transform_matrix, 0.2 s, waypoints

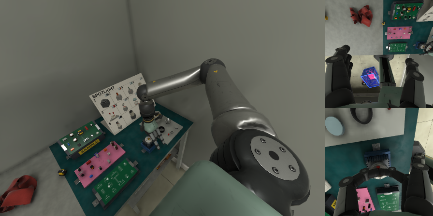R 474 -311 74, -4 1 -100, -100 -4 3, 0, tips 0 -8 126, 23 88 141, 0 6 128, -23 92 138. L 563 177 503, 0 0 -100, 0 -100 0, 126, tips 0 76 145, 23 -74 147, 0 -74 147, -23 -74 147. Base. Head -44 41. Camera 113 -59 680, 54 -53 -65, -69 -72 0
right matrix: 0.041 -0.999 -0.035 0.474 -0.999 -0.041 0.007 -0.311 -0.008 0.035 -0.999 0.074; gripper: 0.000; thumb: 0.000 -0.008 0.126; index: 0.023 0.088 0.141; middle: 0.000 0.006 0.128; ring: -0.023 0.092 0.138
left matrix: 1.000 -0.001 -0.002 0.563 -0.001 -1.000 0.001 0.177 -0.002 -0.001 -1.000 0.503; gripper: 0.126; thumb: 0.000 0.076 0.145; index: 0.023 -0.074 0.147; middle: 0.000 -0.074 0.147; ring: -0.023 -0.074 0.147
base: 0.000 0.000 0.000
head: -0.768 0.711

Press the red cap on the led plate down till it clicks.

right matrix: 0.041 -0.998 -0.048 0.471 -0.999 -0.042 0.013 -0.324 -0.015 0.048 -0.999 0.083; gripper: 0.013; thumb: 0.000 -0.018 0.129; index: 0.023 0.101 0.130; middle: 0.000 0.016 0.130; ring: -0.023 0.100 0.132
left matrix: 1.000 -0.001 -0.002 0.564 -0.001 -1.000 0.001 0.176 -0.002 -0.001 -1.000 0.503
base: 0.001 0.001 0.000
